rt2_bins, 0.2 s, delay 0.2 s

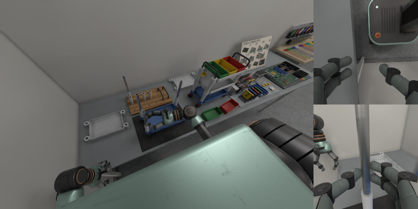R 377 -74 222, 26 95 -20, 96 -26 1, 12, tips 0 -15 145, 12 14 147, -12 14 146. L 236 218 63, 4 -16 -99, -99 10 -5, 46, tips 0 32 146, 12 -31 147, -12 -31 147. Base. Head -22 55. Camera 117 -27 754, 53 -21 -82, -37 -93 0

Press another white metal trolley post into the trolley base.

0 130 110 131 129 128 124 197 128 123 128 128 132 128 128 132 128 128 128 128 128 128 128 163 128 128 128 128 128 128 128 128 128 128 128 128 128 128
